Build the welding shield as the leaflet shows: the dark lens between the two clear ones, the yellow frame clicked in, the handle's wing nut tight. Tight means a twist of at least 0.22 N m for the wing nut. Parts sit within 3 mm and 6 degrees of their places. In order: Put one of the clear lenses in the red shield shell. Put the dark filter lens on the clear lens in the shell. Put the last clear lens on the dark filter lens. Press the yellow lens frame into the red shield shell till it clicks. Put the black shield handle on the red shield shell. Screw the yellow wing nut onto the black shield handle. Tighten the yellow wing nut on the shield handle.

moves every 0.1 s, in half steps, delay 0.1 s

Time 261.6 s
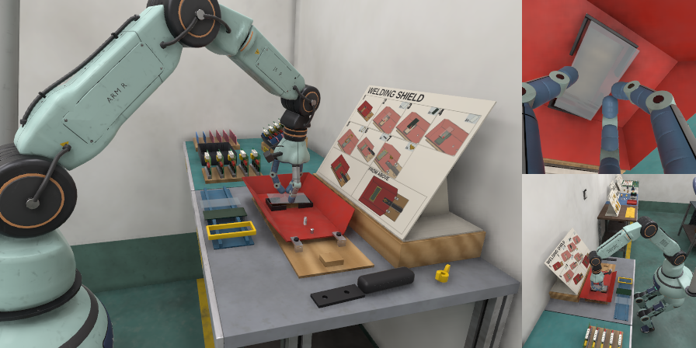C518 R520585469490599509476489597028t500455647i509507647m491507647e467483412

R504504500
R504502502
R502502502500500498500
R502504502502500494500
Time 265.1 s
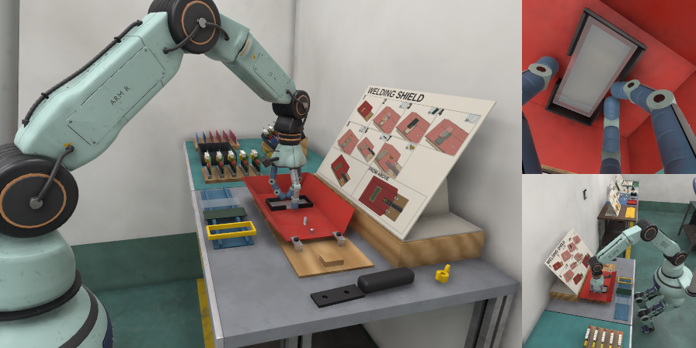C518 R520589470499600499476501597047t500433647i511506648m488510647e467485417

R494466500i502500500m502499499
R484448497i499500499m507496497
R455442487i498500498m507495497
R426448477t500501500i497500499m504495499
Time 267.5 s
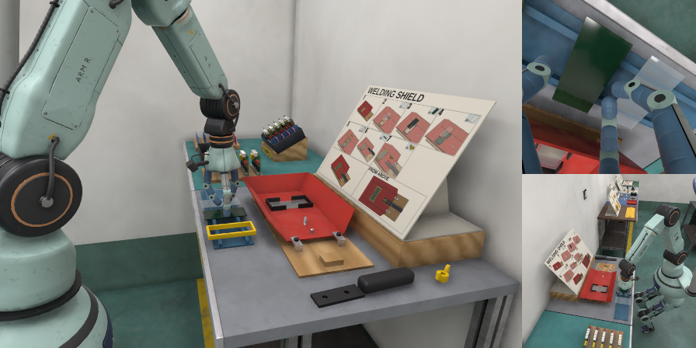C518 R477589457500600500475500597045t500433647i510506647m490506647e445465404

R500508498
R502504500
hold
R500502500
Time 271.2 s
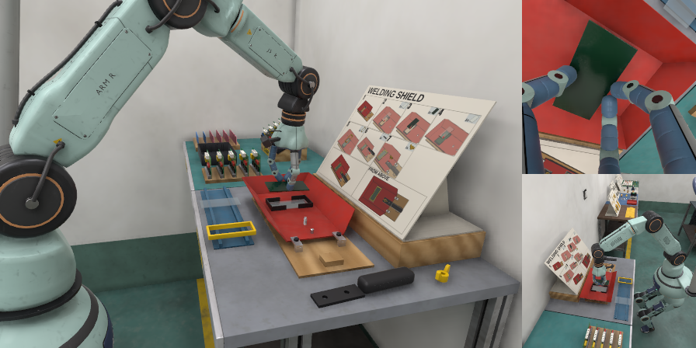C518 R518575464491599510476488596029t500454647i509506647m491506647e463477407

R500510500
hold
hold
hold
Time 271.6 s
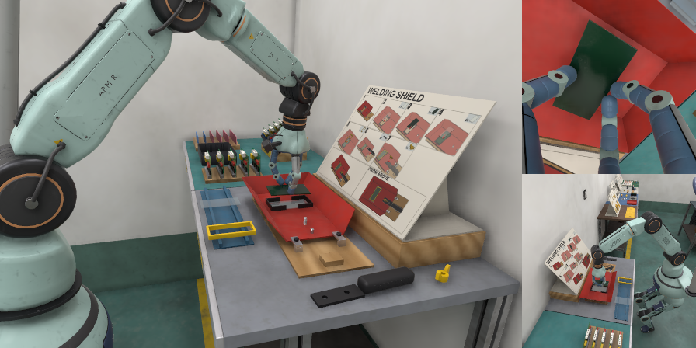C518 R519576464491599511476488596029t500454647i509506647m491506647e464477408

R503506508
R505514514498500500500
R505522514498500502500
R505524514498500502500
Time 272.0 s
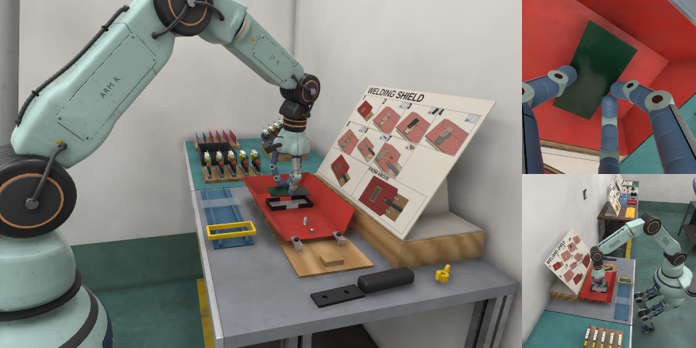C518 R519579467490599510476488596029t500454647i509506647m491506647e465480410

R505524512
R503520510
R500516506
R500510502
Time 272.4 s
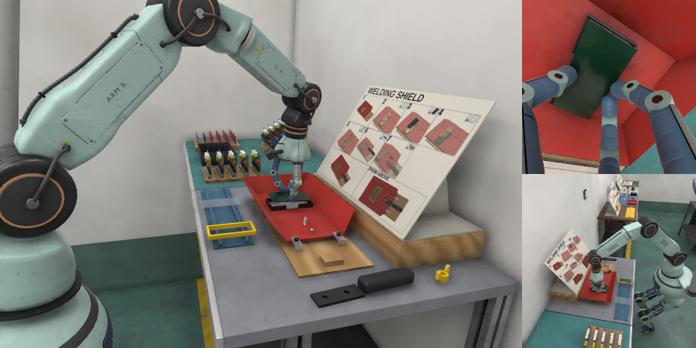C518 R520584469490599509476489596029t500454647i509506647m491506647e467483412

R500506500
R502506502
hold
R504502502
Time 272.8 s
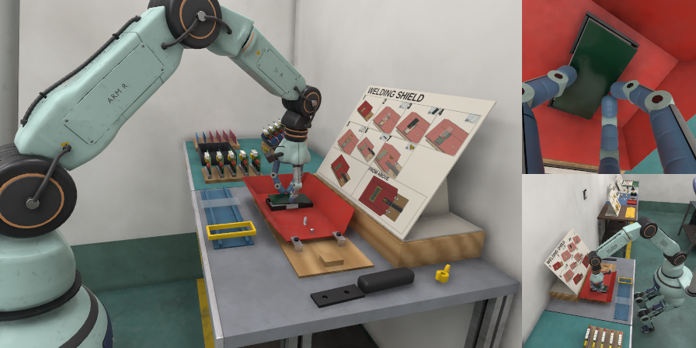C518 R520585469490599509476489596029t500454647i509506647m491506647e468483413

R506504502502500498500
R506506500502500496500
R504504500502500494500
R502502500501500492500
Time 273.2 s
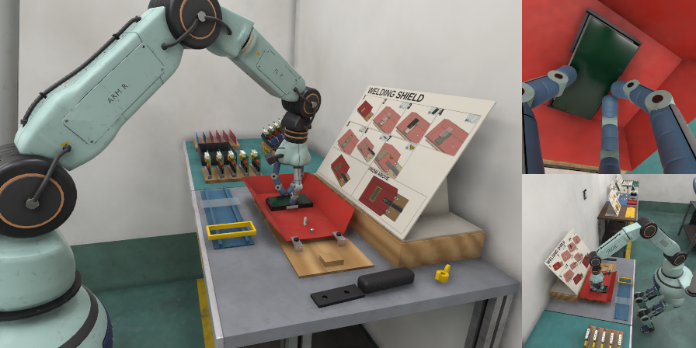C518 R521586469492599510476488596028t500454647i510506648m492506646e468483412

R502500498502500494500
R502502498500500496500
R502502500498500496500
R502502500494500498500
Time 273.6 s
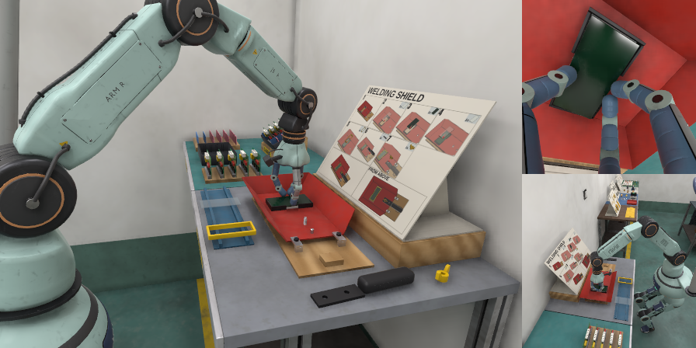C518 R521586469496599510476489596028t500454647i510506648m492506646e467482412

R500504500492500499500
R498506502490500497500
R498506502488500497500
R498508502490500497500
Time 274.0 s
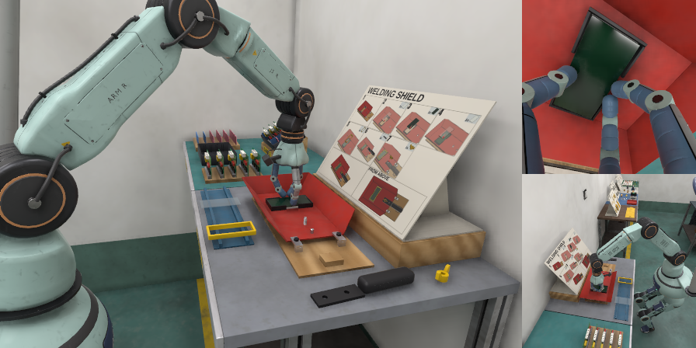C518 R521587469498600503476497597028t500454647i510506648m492506646e467484415

R498510502492500499500
R500512500i498495498m499496499
R500512500i499496499m499497500
hold
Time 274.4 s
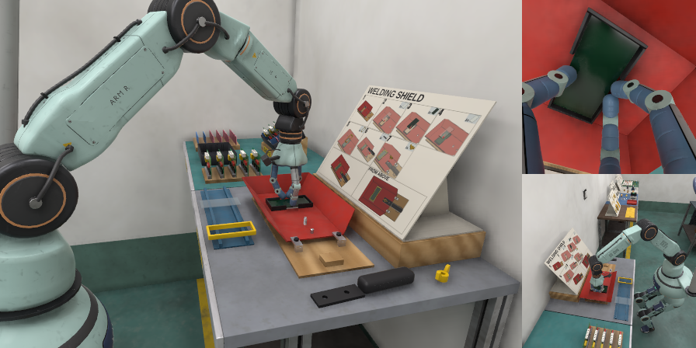C518 R521589469498600499476501597026t500455647i509506647m495504644e467485416

R500504500t500509499i500495499m495500503
Rm494501503
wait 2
R500504500500500500500t500491500i504499500m497502500
Ri504498500
Ri505497500
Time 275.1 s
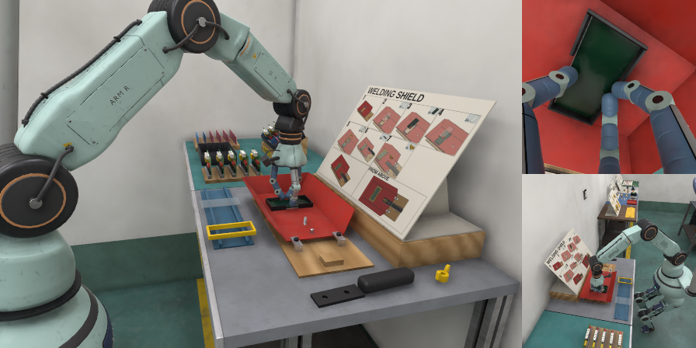C518 R521589469499600499476501597027t500453647i510506647m495504644e467485416

Rt500491500i505498500m496502502
Rt500491499m494503503
Rt500491499i504498500
Rt500493499m494502503
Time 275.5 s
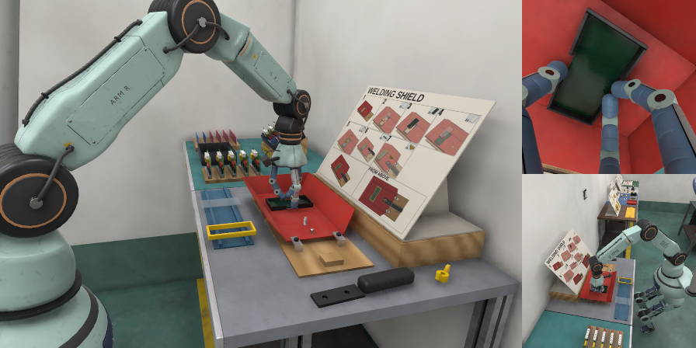C518 R521589469499600499476501597036t500441647i510506646m495504643e467485416

hold
hold
R498502504t500496500i500500501m491504504
R499500508i500500502m488506506
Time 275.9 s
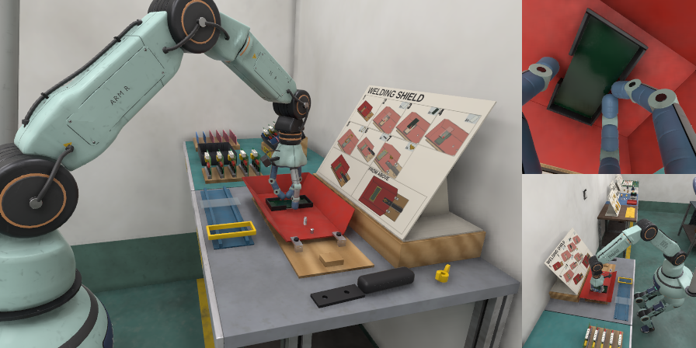C518 R521589469499600499476501597039t500436646i510506646m495504643e467485416

R499494508i499500502m487506506
R498482502i499500501m487505505
R494462500i499500499m499500500
R484446501t500501500i500500499m506497498
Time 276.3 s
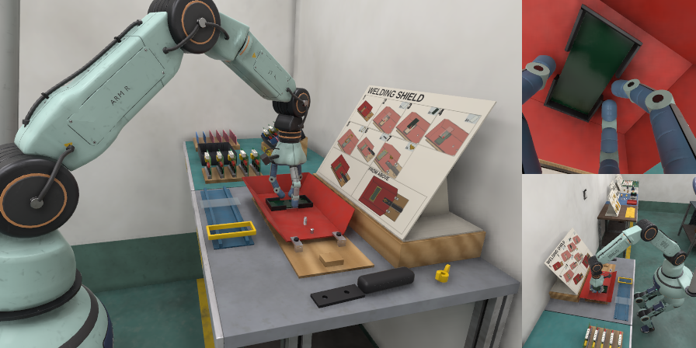C518 R520586470499600499476501597051t500432646i510506648m481511650e465483416

R452442503m509495497
R420448505
R398468507
R390492508500500500500
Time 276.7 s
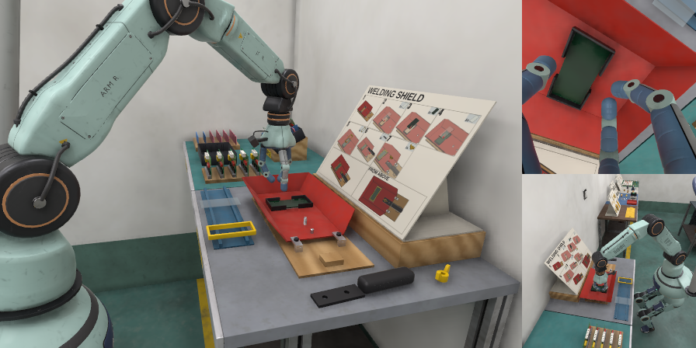C518 R507575471499600499476501597045t500433646i510506647m489507647e455474411

R389502512
R389506516500500500500
R399518515
R417532512
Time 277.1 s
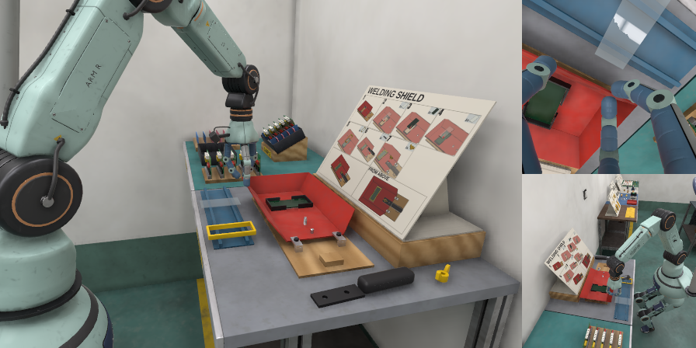C518 R483575474500600499476501597044t500433646i510506647m489506647e446468409

R444540506502498502500
R472540502
R490532501
R498520500500500500500
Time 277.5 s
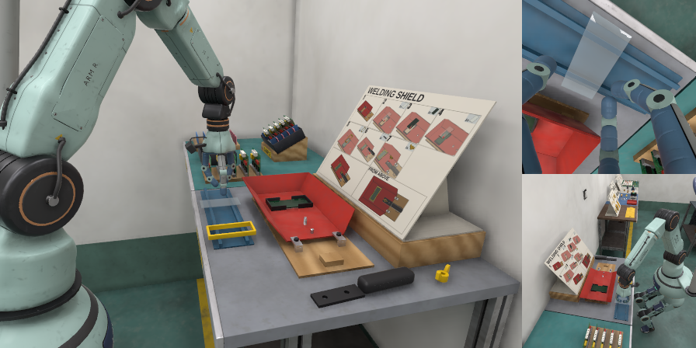C518 R473584475500600500475500597044t500433646i510506647m490506647e445469412

R500512498
R502508500
R502504500
hold
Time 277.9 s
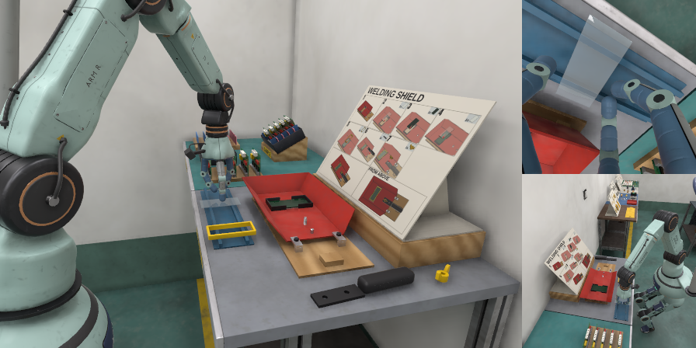C518 R473586475500600500475500597044t500433646i510506647m490506647e445469413

hold
R498510500t500499501
R496520502
R498522502500502500500
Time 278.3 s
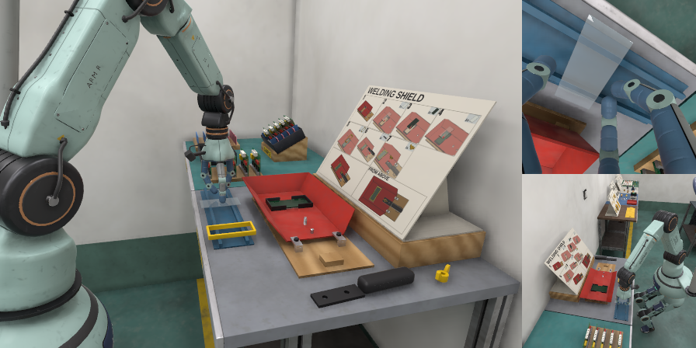C518 R472588475500600500475500597045t500432647i510506647m490506647e446470414

R500516500
R500510498
R500508500
R500504500
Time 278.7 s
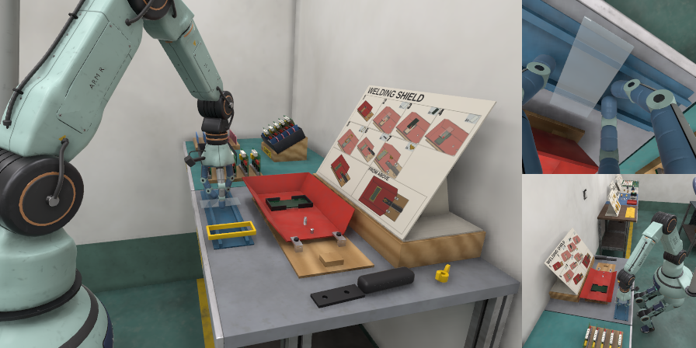C518 R472591475500600500476500597045t500432647i510506647m490506647e446471415

hold
hold
Rt500510502i499499500m502499500
hold
Rt500510501
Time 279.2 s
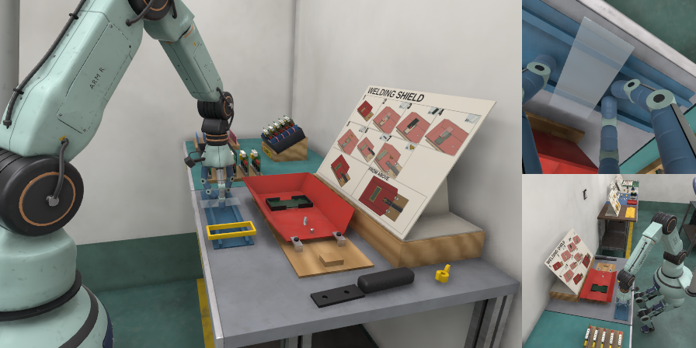C518 R472591475500600500476500597041t500436648i510505647m490506647e446471415

Rt500510501
Rt500510501
Rt500511500i499500499
Rt500511500m500498499
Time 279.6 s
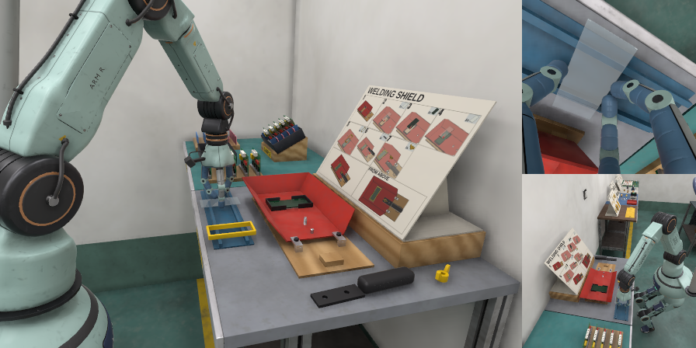C518 R472591475500600500476500597034t500446650i509506647m492506647e446471415

Rt500511500i498497499m500497499
Rt500511499i498495498m500495498
Rt500511499i498493498m501494498
Rt500511499i497493497m502493498
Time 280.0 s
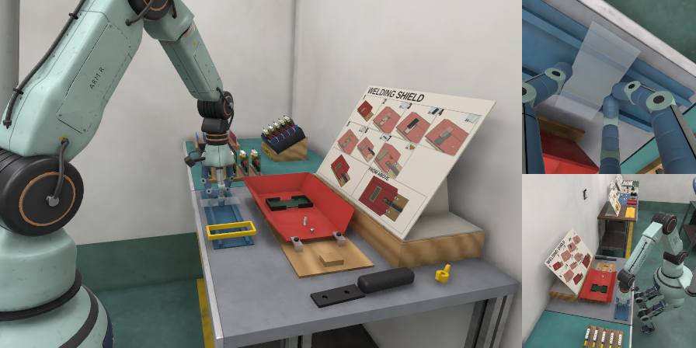C518 R472591475500600500476500597033t500449649i508507647m491508647e446471415

hold
Ri500497499m501497499
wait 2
Rt500511499m500497500
Rt500511499
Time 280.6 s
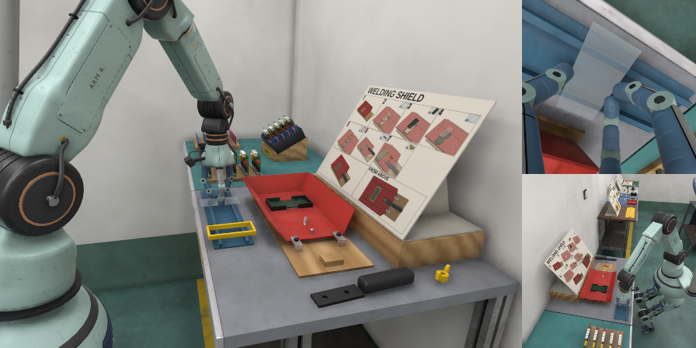C518 R472591475500600500476500597033t500450649i509508647m491509647e446471415

hold
hold
hold
hold
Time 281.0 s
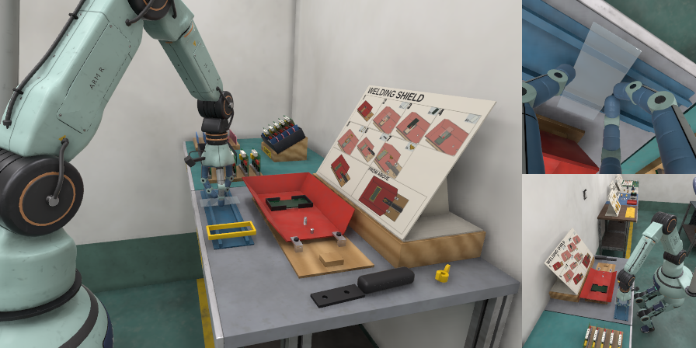C518 R472591475500600500476500597032t500453649i509509647m492509648e446471415

hold
Rt500507499
Rt500509499
Rt500510498
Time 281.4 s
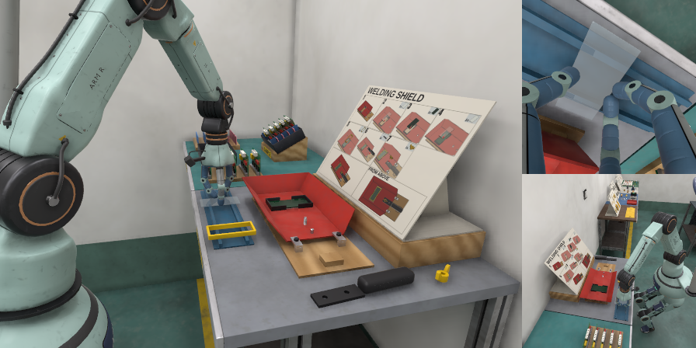C518 R472591475500600499476501597028t500457648i509508647m491508648e446471415

R500502500t500511498
R500496500t500510498
R500484500i499495498m501496499
R500460502
R504438502
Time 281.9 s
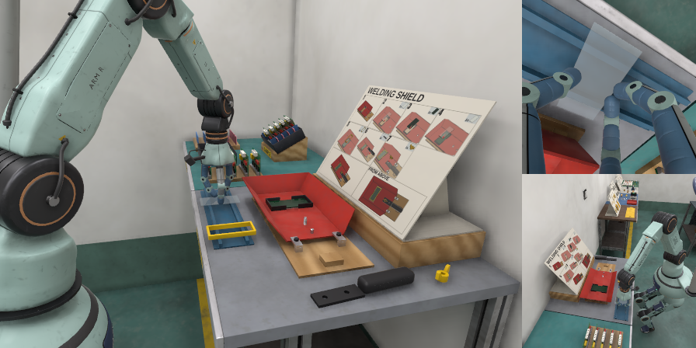C518 R472588475500600500476500597028t500459648i509509647m491509648e445469413

R526428498502500502500
R554434494
R581458488504500506500
R601484483507500508500
